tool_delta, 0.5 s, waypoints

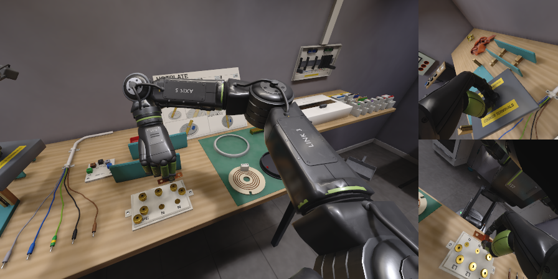R -103 337 305, 1 100 -1, 41 -1 -91, 2, tips 15 35 124, 16 58 125, 7 45 63, -10 42 56, -22 42 51. L -541 276 315, 0 100 -1, 99 0 16, 9, tips 16 -35 124, 24 -59 125, 7 -59 125, -10 -43 56, -22 -41 51. Base. Head -32 36. Camera 1323, 0 59 81, 100 0 0

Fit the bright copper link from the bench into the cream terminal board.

R500500500500500500498t501514495i503487495m500499501r500500500l500500500 L501500499500500500491t501482493i498509497m499509496r500500500l500500500 B513548458
